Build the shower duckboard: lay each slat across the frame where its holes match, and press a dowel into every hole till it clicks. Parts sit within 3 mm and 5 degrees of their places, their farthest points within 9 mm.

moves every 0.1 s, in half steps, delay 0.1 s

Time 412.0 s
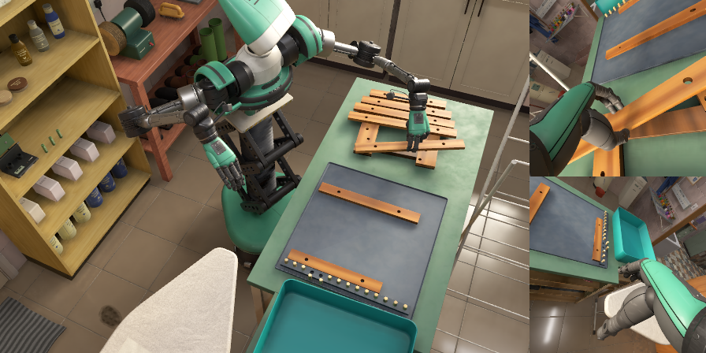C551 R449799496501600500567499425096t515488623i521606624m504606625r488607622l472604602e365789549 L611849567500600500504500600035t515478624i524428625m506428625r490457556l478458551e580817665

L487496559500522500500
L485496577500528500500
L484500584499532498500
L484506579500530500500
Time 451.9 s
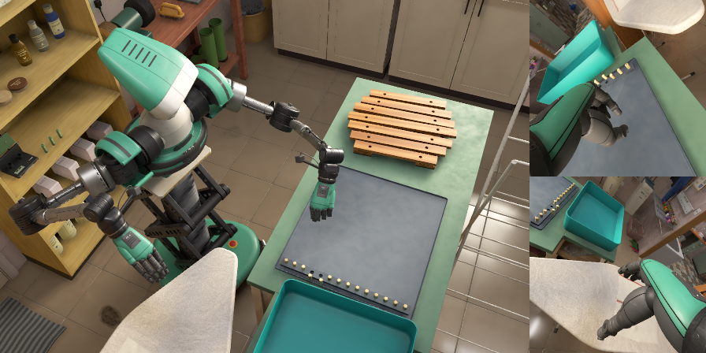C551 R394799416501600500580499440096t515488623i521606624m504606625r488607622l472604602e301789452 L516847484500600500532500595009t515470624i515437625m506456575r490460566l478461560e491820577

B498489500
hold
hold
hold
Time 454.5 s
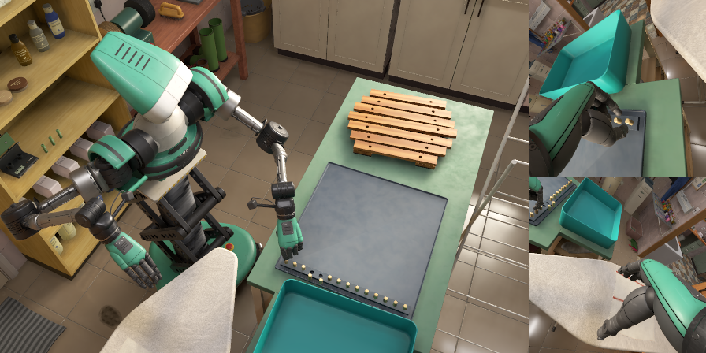C551 R392799414501600500580499440096t515488623i521606624m504606625r488607622l472604602e299789450 L490850452500600500487500599009t515470624i515437625m506456575r490460566l478461560e481824557

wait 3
L503510497
L504524493501500502500
L502532493
L500530494
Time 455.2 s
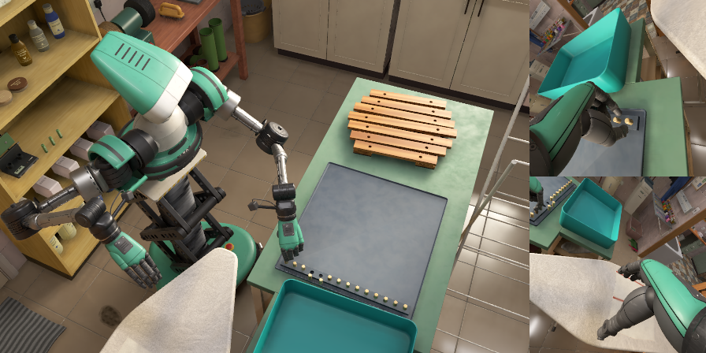C551 R392799414501600500580499440096t515488623i521606624m504606625r488607622l472604602e299789450 L490854451499600500487500599009t515470624i515437625m506456575r490460566l478461560e481825556

L499524498
L500518500
L500510500
L500504500
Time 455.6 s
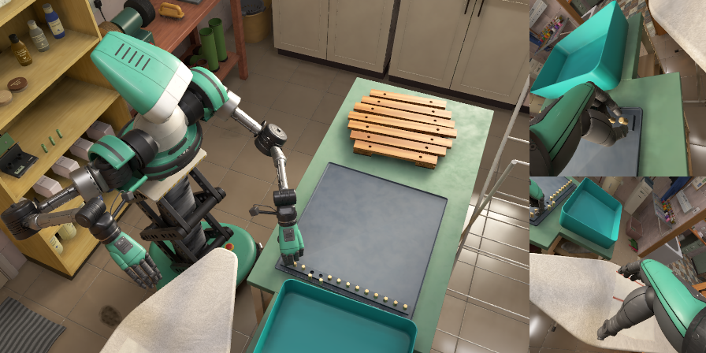C551 R392799414501600500580499440096t515488623i521606624m504606625r488607622l472604602e299789450 L491859451500600500487500599009t515470624i515437625m506456575r490460566l478461560e480827556

hold
hold
Lt500496500i500502500
Lt500494500i500504500
Lt500494500
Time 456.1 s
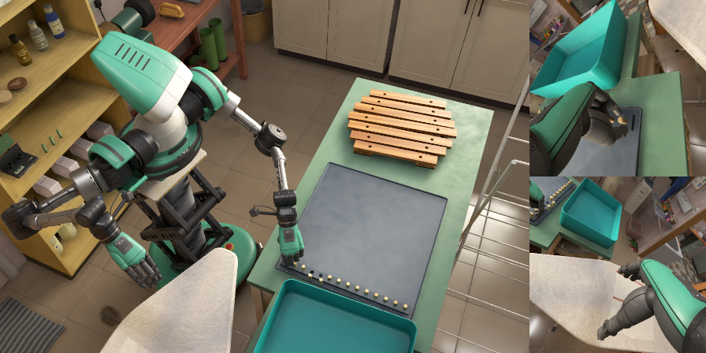C551 R392799414501600500580499440096t515488623i521606624m504606625r488607622l472604602e299789450 L491859451500600500487500599005t515467625i515438625m506456574r490460566l478461560e480827557

Lt500496500i500504500
Lt500498499i500501499
Lt501494498i501505498m500500498r500500499l501500499
Lt501490497i502509497m500500497r500500497l501500497
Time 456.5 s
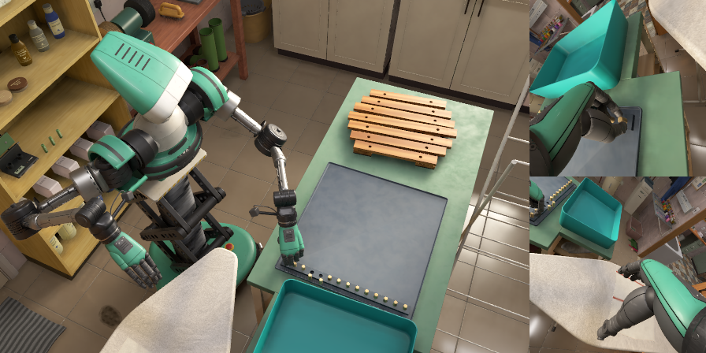C551 R392799414501600500580499440096t515488623i521606624m504606625r488607622l472604602e299789450 L491859451500600500487500599001t515464624i516441625m506456574r490460566l479461560e480827557

Lt501489496i502510497m500500497
L500498500t501490497m500500497r500500497l501500497
L500486500m500500497r500500497l501500498
L500472500m500500497r500500497l500500498
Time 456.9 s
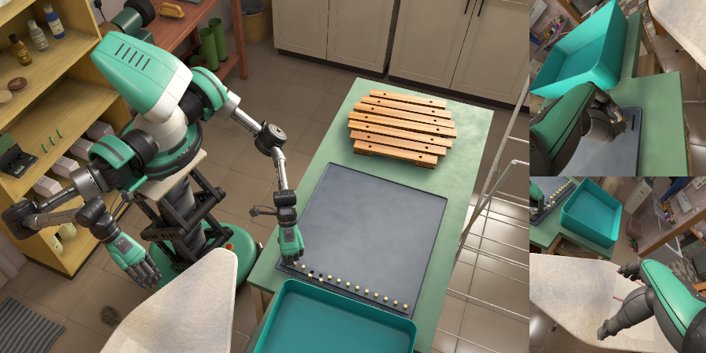C551 R392799414501600500580500440096t515488623i521606624m504606625r488607622l472604602e299789450 L491858451499600500487500599000t515463624i517441625m506456570r490460562l479461556e480827556

L500456500m500500497r500500497l500500498
L498446501
L498448501m500500497r500499497l500499498
L500460500
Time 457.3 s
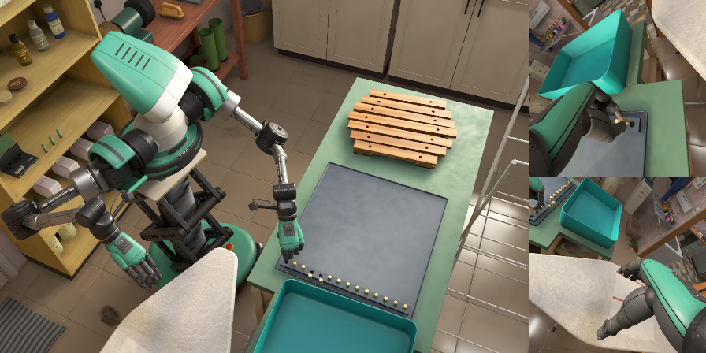C551 R392799414501600500580499440096t515488623i521606624m504606625r488607622l472604602e299789450 L490848451500600500487500599000t515463624i517441625m506456567r490460559l479460554e481823555

L500478500m500500497l500499498
L500492500i501509497m500500497r499499498
hold
Lt502491497m500499499r500499499l500499499
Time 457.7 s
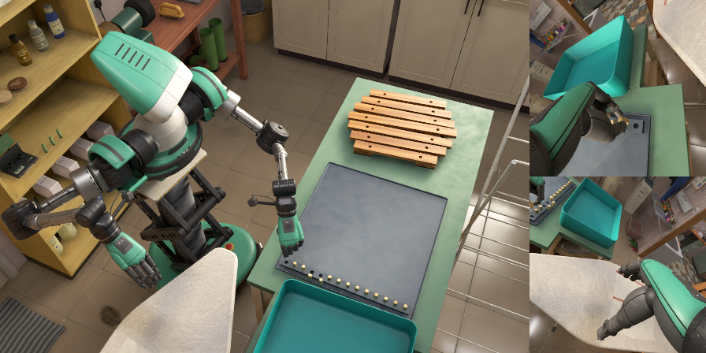C551 R392799414501600500580500440096t515488623i521606624m504606625r488607622l472604602e299789450 L490845451500600500487500599000t515463624i516441625m506456563r490459557l478459552e482822554

L503500503
L511500515500496500500r500498499
L523498533500492500500
L538498557500488500500e520504552
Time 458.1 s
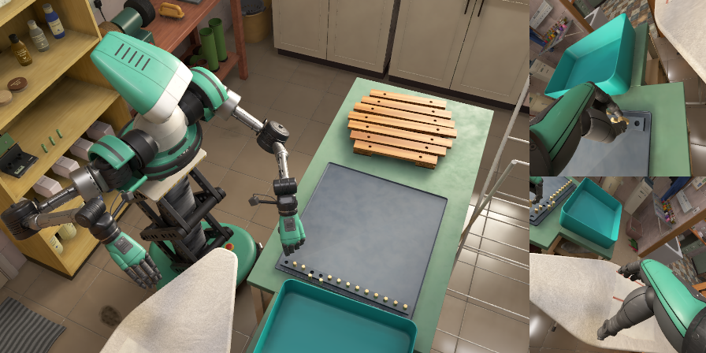C551 R392799414501600500580500440096t515488623i521606624m504606625r488607622l472604602e299789450 L493845454500600500485500599000t515463624i516441625m506455563r490457556l478458551e483823557

L553498578500482500500e523504570
L563498590500480500500
L566496593500478500500
L566498595500478500500
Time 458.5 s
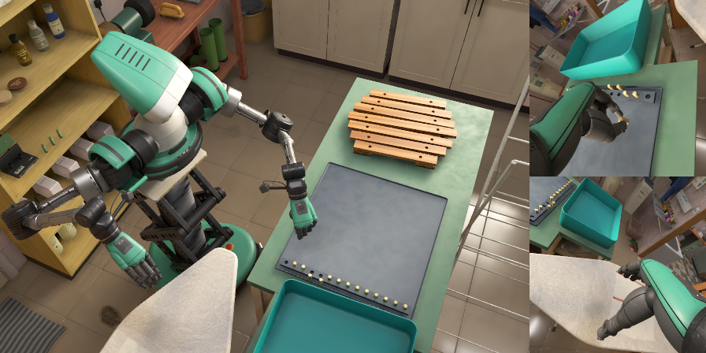C551 R392799414501600500580499440096t515488623i521606624m504606625r488607622l472604602e299789450 L505845471500600499471501596000t515463624i516441625m506455563r490457556l478458551e487824574

L565496595500478500500
L565496595502478499500
L566496595502478501500
L566498595501478502500
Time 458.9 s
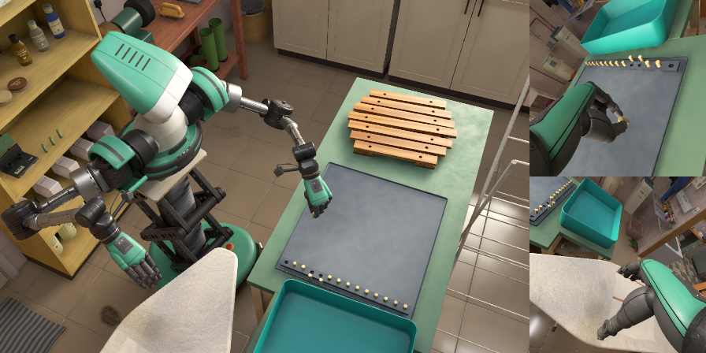C551 R392799414501600500580499440096t515488623i521606624m504606625r488607622l472604602e299789450 L519844491500600500456500590000t516463624i516441625m506455563r490457556l478458551e487823591

L566498595500478500500
L566498595500478500500e493476573
L566496595502478499500
L566496595502478499500
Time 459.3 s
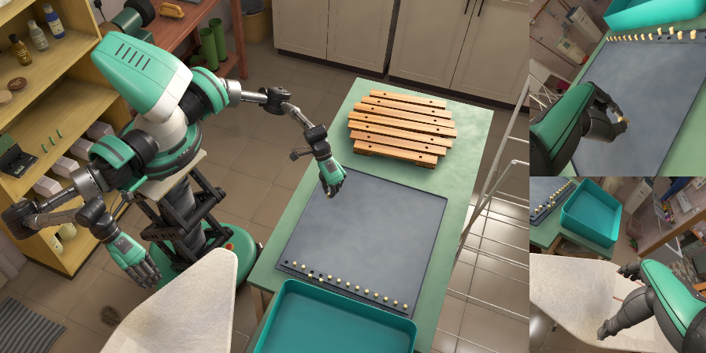C551 R392799414501600500580499440096t515488623i521606624m504606625r488607622l472604602e299788450 L533843512500600499442501581000t516463624i516441625m506455563r490457556l478458551e486819606

L565498595500478500500
L565498595500478500500
L566496595500478500500
L566496595500478500500
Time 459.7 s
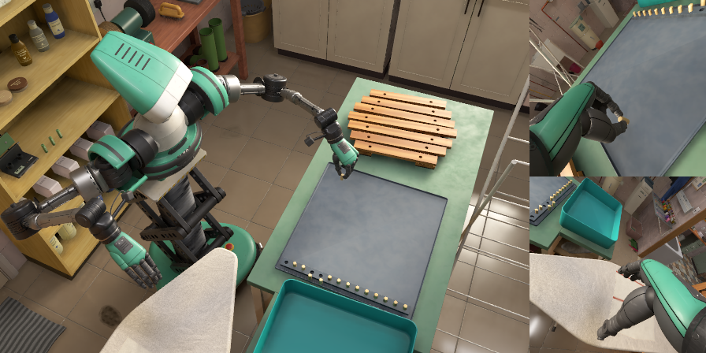C551 R392799414501600500580500440096t515488623i521606624m504606625r488607622l472604602e299788450 L547843532500600499429501571000t516463624i516441625m506455563r490457556l478458551e483814617

L566498595500478500500
L565498595502478499500
L566496595502478499500
L565496595500478500500
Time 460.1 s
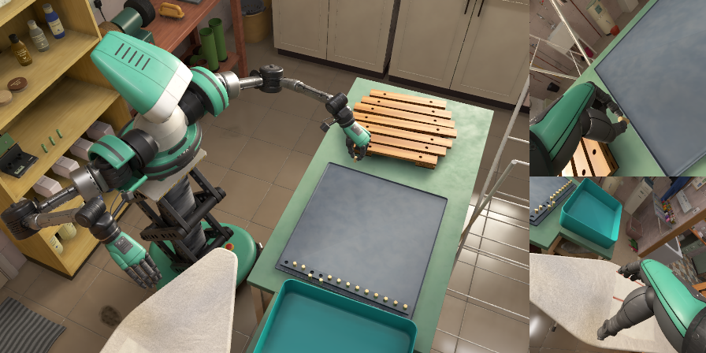C551 R392799414501600500580499440096t515488623i521606624m504606625r488607622l472604602e299788450 L561842552500600499419500559000t516463624i516441625m506455563r490457556l478458551e481809624

L564498593499478498500
L560502588499478498500
L552504576500482500500
L536512550502488499500
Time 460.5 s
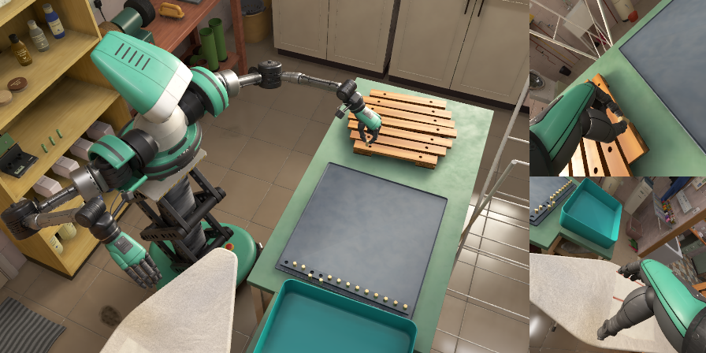C551 R392799414501600500580499440096t515488623i521606624m504606625r488607622l472604602e299788450 L573842570500600498411501546000t516463624i516441625m506455563r490457556l478458551e480807625

L518520526502494499500
L507518508
hold
hold
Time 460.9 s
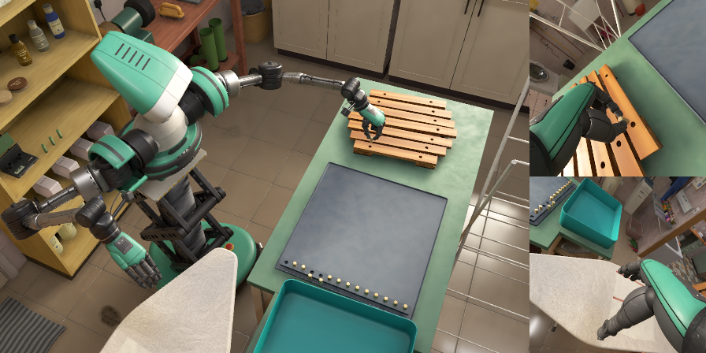C551 R392799414501600500580499440096t515488623i521606624m504606625r488607622l472604602e299788450 L576846574500600499410501543000t516463624i516441625m506455563r490457556l478458551e481808625

hold
hold
L498512499503498495500e495494510
L496524499506498492500e492492515
L494528500506500494500
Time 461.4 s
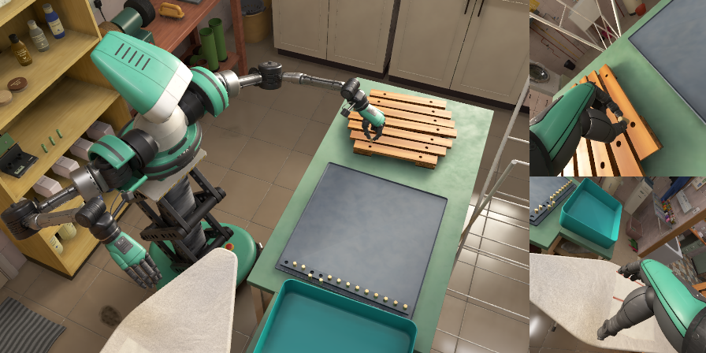C551 R392799414501600500580500440096t515488623i521606624m504606625r488607622l472604602e299789450 L576847574503600501410502543000t516463624i516441625m506455563r490457556l478458551e480807626

L496524501
L499518498
L500514500
L500508500
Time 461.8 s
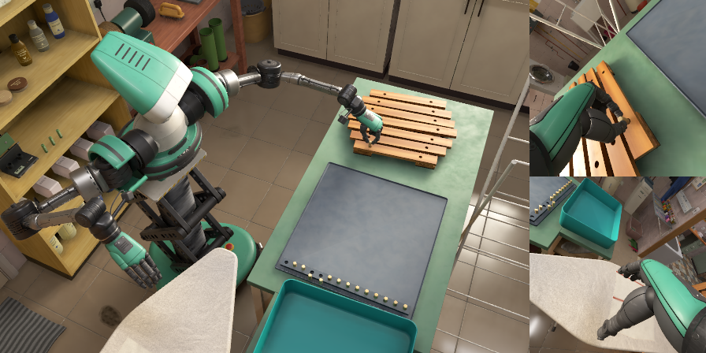C551 R392799414501600500580499440096t515488623i521606624m504606625r488607622l472604602e299789450 L575852574505600503410503543000t516463624i516441625m506455563r490457556l478458551e479807627

hold
hold
hold
L499506498
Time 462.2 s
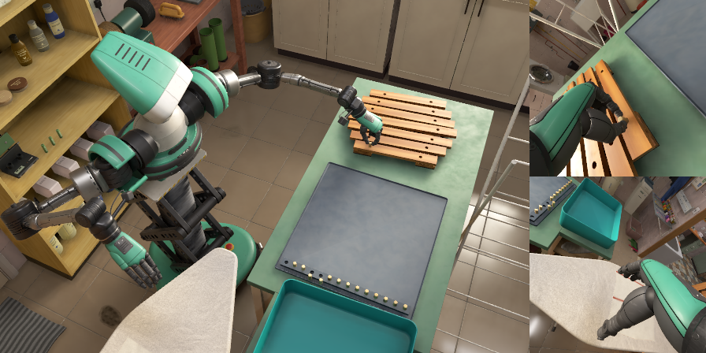C551 R392799414501600500580499440096t515488623i521606624m504606625r488607622l472604602e299789450 L575853574505600503410503543000t516463624i516441625m506455563r490457556l478458551e479808627

L499510498
L499510498
L499506496
L499504498
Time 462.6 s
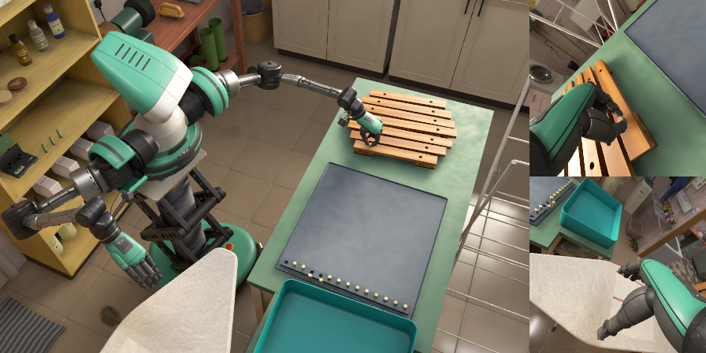C551 R392799414501600500580499440096t515488623i521606624m504606625r488607622l472604602e299789450 L575854573505600503410503543000t516463624i516441625m506455563r490457556l478458551e479808626

hold
hold
L500500500
hold
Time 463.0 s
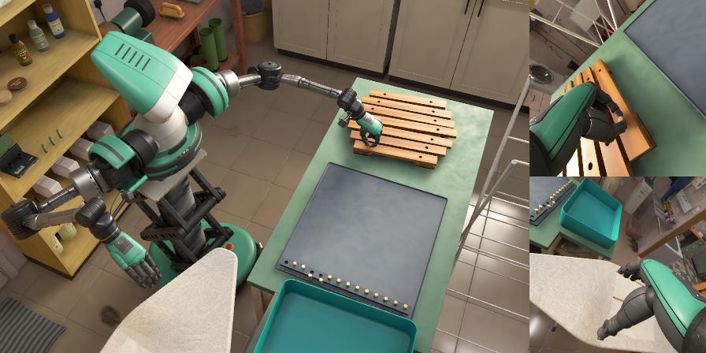C551 R392799414501600500580499440096t515488623i521606624m504606625r488607622l472604602e299789450 L575855573505600503410503543000t516463624i516441625m506455563r490457556l478458551e479808626

hold
L500498500t500495499i500505499
L500496500t499500500i500501500
Lt500501500i500499500
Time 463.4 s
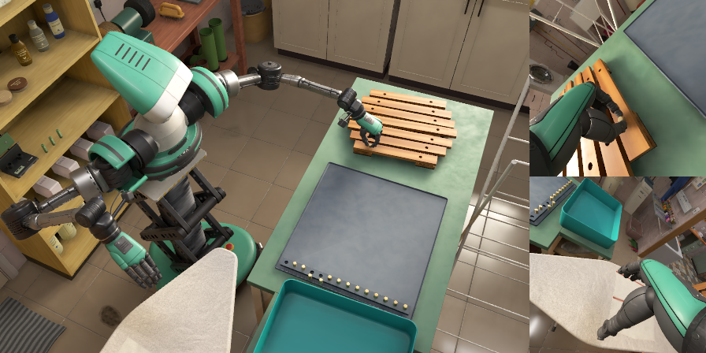C551 R392799414501600500580499440096t515488623i521606624m504606625r488607622l472604602e299789450 L575855573505600503410503543000t516463624i516441625m506455563r490457556l478458551e479808626

L500496500t500502500i500499500
L498484501t501502500i500498500
L497472503501500502500t501503500i500497500
L493472504501500510500t500510500i500491500m500502503r500502504l500501503
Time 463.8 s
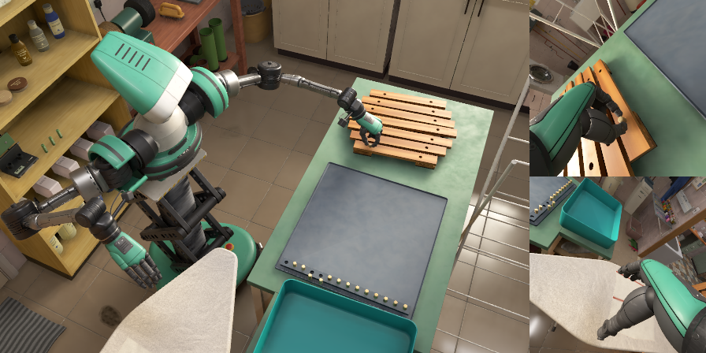C551 R392799414501600500580500440096t515488623i521606624m504606625r488607622l472604602e299789450 L575853573504600503410503543004t516466624i516439625m506455563r490457556l478458551e479807627

L489480505501500516500t499514500i499487500m500501504r500501503
L487488506501500518500i499490500m500501508r500502507l501502506
L490490507503500516500r500501504
Lm500500506r500500504l500500503
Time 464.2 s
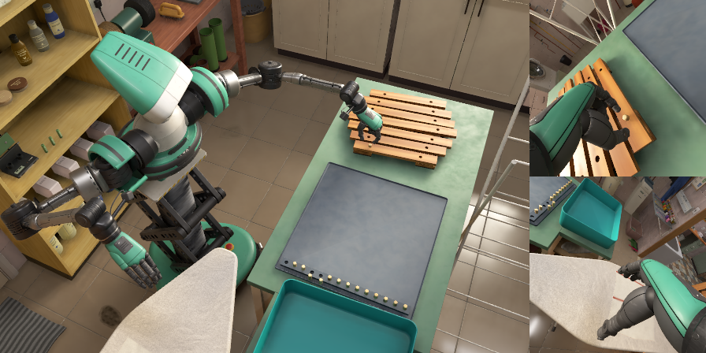C551 R392799414501600500580499440096t515488623i521606624m504606625r488607622l472604602e299789450 L572849575494600504410493543022t515479624i515427625m506457569r490459561l478460556e481807624

Lr500500502l500500502
Lr500500502l500500502
Lm500500501
L498500501r500501502
L489508503
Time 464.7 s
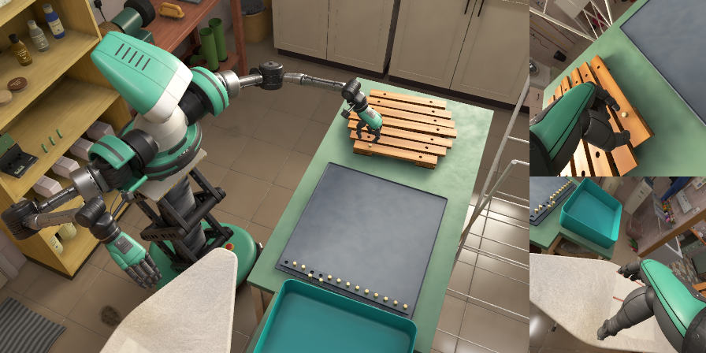C551 R392799414501600500580499440096t515488623i521606624m504606625r488607622l472604602e299789450 L572848575491600504410490543024t515480624i515426625m506457574r490459565l478461559e481807624

L481516506
L485524505501500502500
L495524504
L500530500
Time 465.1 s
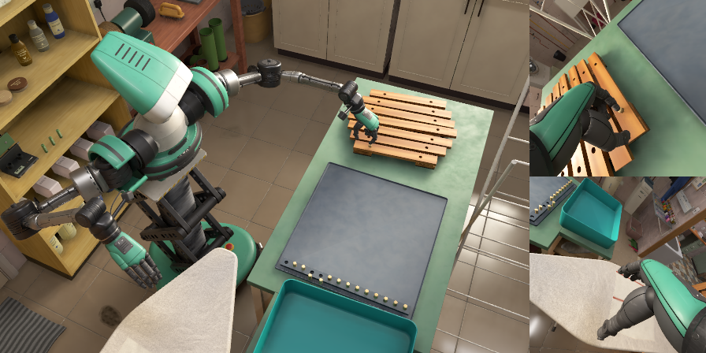C551 R392799414501600500580499440096t515488623i521606624m504606625r488607622l472604602e299789450 L569852576491599504410490543024t515480624i515426625m506457574r490460566l478461559e479807627

L501540502
L499548504
L498556507i499496501
L497552511i499494502
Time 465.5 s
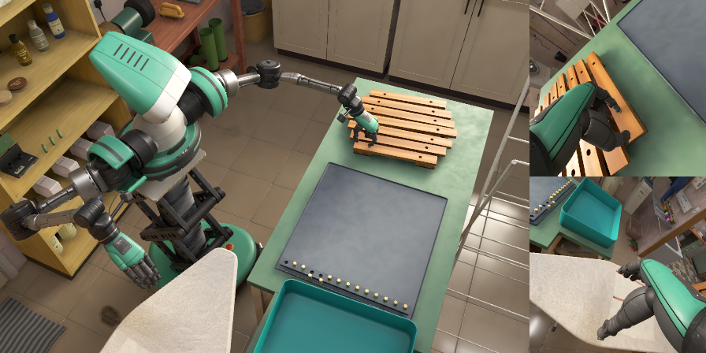C551 R391799414501600500580499440096t515488623i521606624m504606625r488607622l472604602e299789450 L570854575494600502410493543022t515480624i516430624m506457574r490460566l478461559e479807627

L495550516
L495550516i499492503
Li498491503
Li498491503
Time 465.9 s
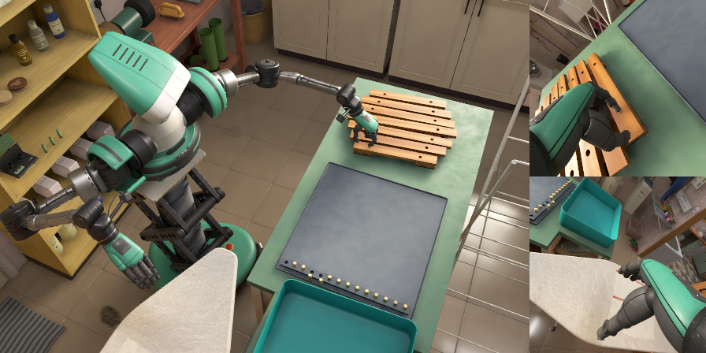C551 R391799413501600500580499440096t515488623i521606624m504606625r488607622l472604602e299789450 L570854575495600501410495543022t515480624i516429624m506457574r490460566l478461559e478807628

Li498490503
L498548513i498490502
L499534511i497489502
L499510504507498508500
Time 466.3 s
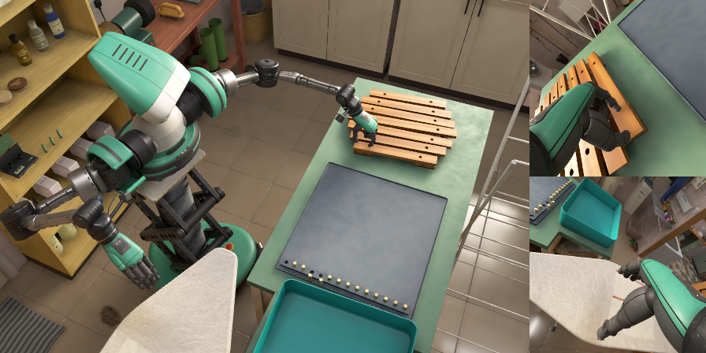C551 R391799413501600500580499440096t515488623i521606624m504606625r488607622l472604602e299789450 L569855576495600501410495543024t515480624i516427626m506457574r490460566l478461559e478807628

L504482499503498503500
L509456495499498496500i498492500
L510446493495500491500i500501499
L505458496497500489500i501506498
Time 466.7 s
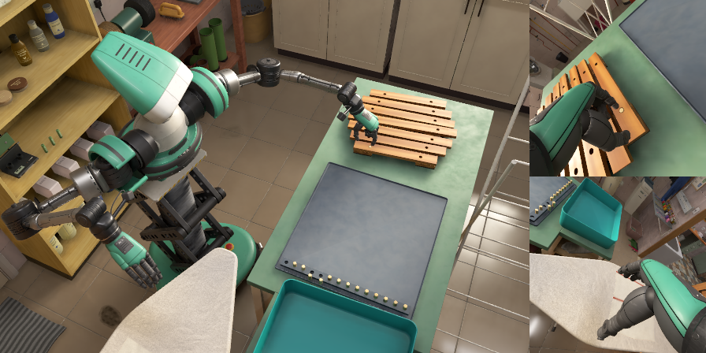C551 R393799414500600500580500440096t515488623i521606624m504606625r488607622l472604602e299789449 L571849575496600501410495543028t515480624i513418627m506457574r490460566l478461559e478805629

L501480498i501507499
L502494499499500498500i501504499
hold
hold
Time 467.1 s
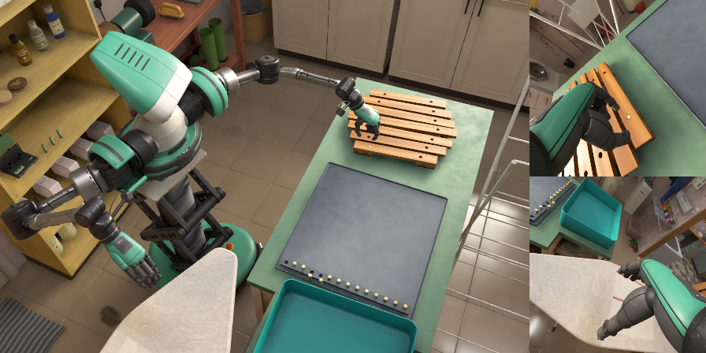C551 R392799414501600500580499440096t515488623i521606624m504606625r488607622l472604602e299789450 L571845575500600500410500543024t515481624i515425625m506457574r490460566l478461559e478804629

L489500485500504500500t500498500i500502500
L477500465500508500500t500493500i500508500
L464500442500512500500t500499500i500501500
L456500424500518500500t501494499i501506499m500500499r500500499l501500499
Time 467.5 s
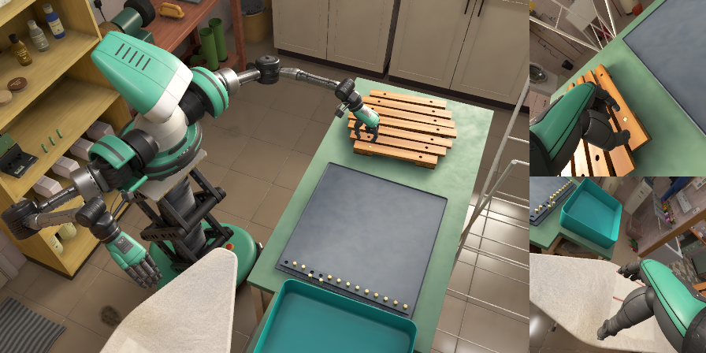C551 R392799414501600500580499440096t515488623i521606624m504606625r488607622l472604602e299789450 L568845570500600500411500546018t515477624i515430625m506457574r490460566l478461559e478804629

L448500411500520500500t500497500i500503500m499500500r499500500l501500500
L444502404500522500500r499500500
L443500402500522500500t500497501i500503501m500500501r500500501
L443500402498522501500t500501500i500501500
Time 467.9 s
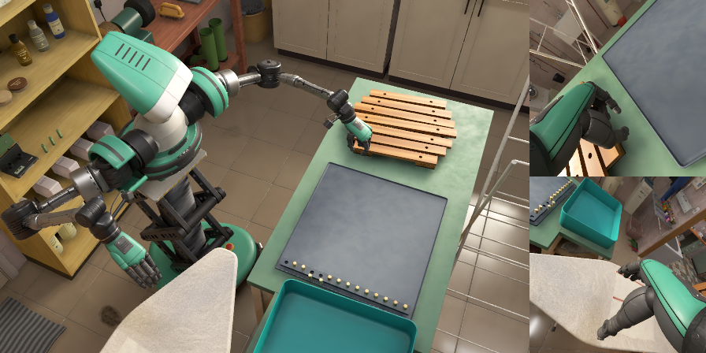C551 R392799414501600500580500440096t515488623i521606624m504606625r488607622l472604602e299789450 L557846551500600500419500559014t515474624i515432625m506457574r490460566l479461559e480810625

L441500403498522501500t500495499i500506499m500500499r500500499e516524462
L441500403500524500500t500498500i500502500m500499500r500499500
L443500402500524500500t500496499i500503499
L441502401500522500500t501493498i501506498m500500498r500500498l500500498
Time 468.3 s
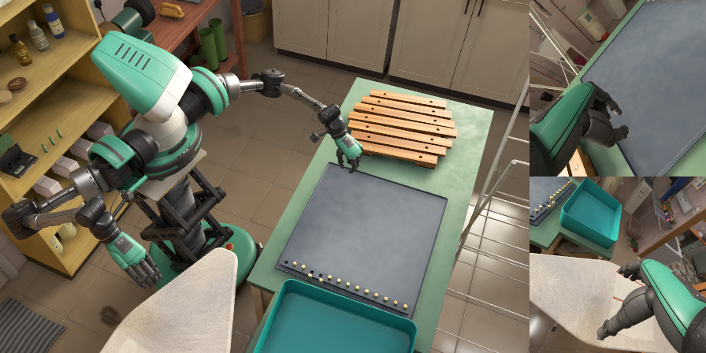C551 R392799414501600500580500440096t515488623i521606624m504606625r488607622l472604602e299788450 L545846530500600500430500572009t515471624i516436625m506456574r490460566l479461559e483815615

L443500402500522500500t500501500i500499500m500500501r500501500l500501500
L443500402500522500500m500500501
L441500403498522501500r500500501l500500501
L441500403498522501500
